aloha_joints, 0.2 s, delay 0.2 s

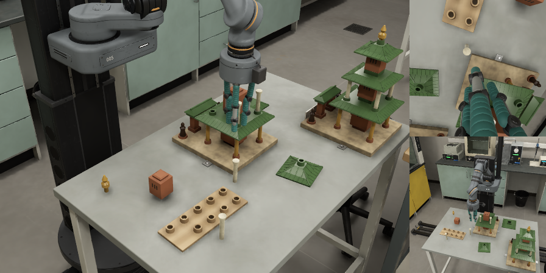R joints -45 51 38 96 -15 54 10, 562 71 175, -1 -1 -100, -49 -87 1, 31. Torso joints 828. Camera 1225 -765 856, -56 60 -57, 73 68 0
[-0.787, 0.882, 0.671, 1.677, -0.262, 0.942, 0.172, 0.24, 0.828]

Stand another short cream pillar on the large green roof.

[-0.727, 0.866, 0.881, 1.592, -0.216, 0.778, 0.177, 0.24, 0.828]
